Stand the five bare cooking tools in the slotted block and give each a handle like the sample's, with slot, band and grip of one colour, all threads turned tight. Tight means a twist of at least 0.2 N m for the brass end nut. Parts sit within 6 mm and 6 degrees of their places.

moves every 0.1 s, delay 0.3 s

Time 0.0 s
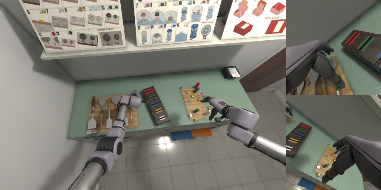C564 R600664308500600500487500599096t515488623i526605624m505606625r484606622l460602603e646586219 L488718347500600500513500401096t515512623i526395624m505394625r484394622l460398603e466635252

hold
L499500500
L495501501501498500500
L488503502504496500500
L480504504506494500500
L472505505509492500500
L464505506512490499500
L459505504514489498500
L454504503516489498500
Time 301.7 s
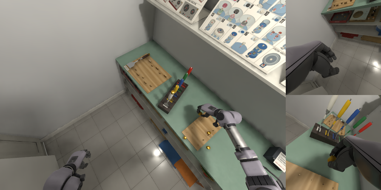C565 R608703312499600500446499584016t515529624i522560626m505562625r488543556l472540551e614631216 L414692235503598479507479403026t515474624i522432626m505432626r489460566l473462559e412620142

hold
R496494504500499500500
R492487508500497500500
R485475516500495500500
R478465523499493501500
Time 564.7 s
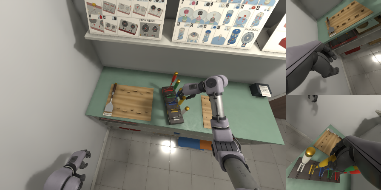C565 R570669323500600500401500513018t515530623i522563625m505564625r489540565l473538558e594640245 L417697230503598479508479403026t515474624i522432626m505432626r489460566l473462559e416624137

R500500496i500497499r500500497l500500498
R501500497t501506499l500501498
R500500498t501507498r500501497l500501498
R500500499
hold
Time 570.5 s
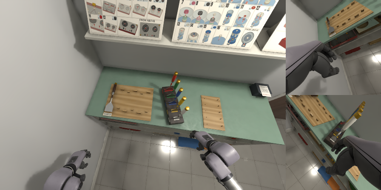C565 R584692254502598479481521596059t514510624i524584625m505584625r489540566l473538559e612624165 L417696230503598479508479403026t515474624i522432626m505432626r489460566l473462559e416624137

hold
hold
hold
hold
hold
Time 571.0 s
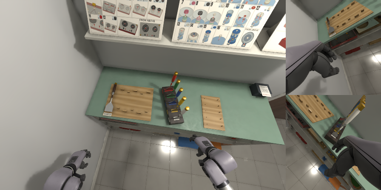C565 R585696249502598480485521597072t515504624i524590625m505590625r489540566l473538559e607624159 L417697230503598479508479403026t515474624i522432626m505432626r489460566l473462559e416624137

hold
hold
hold
hold
hold
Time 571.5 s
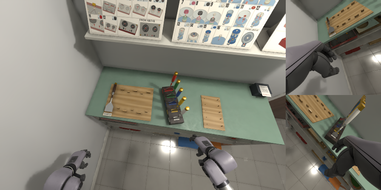C565 R585696250502598480485521597072t515504624i524590625m505590625r489540566l473538559e607624160 L417697230503598479508479403026t515474624i522432626m505432626r489460566l473462559e416624137

hold
hold
hold
hold
hold
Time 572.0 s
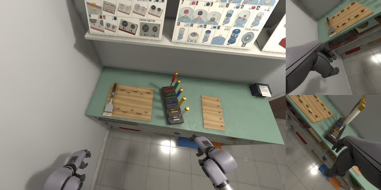C565 R585696250502598480485521597072t515504624i524590625m505590625r489540566l473538559e607624160 L417697230503598479508479403026t515474624i522432626m505432626r489460566l473462559e416624137

done
